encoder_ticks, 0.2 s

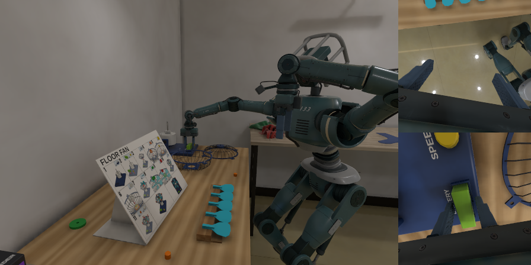R joints 97 58 -115 54 -75 76 -72, 516 -535 52, 0 1 -100, -91 42 0, 39. L joints 150 57 -123 105 -56 101 -2, 380 291 330, 0 -1 -100, -71 -71 0, 110. Torso joints 300. Base. Camera 837 956 507, -24 -94 -23, -97 25 0
3147,2712,734,2665,1198,2914,1228,39,3749,2691,651,3244,1410,3196,2024,110,300,0,0,2048

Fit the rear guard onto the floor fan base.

3152,2714,734,2667,1196,2919,1229,40,3749,2691,651,3244,1410,3196,2024,110,300,0,0,2048
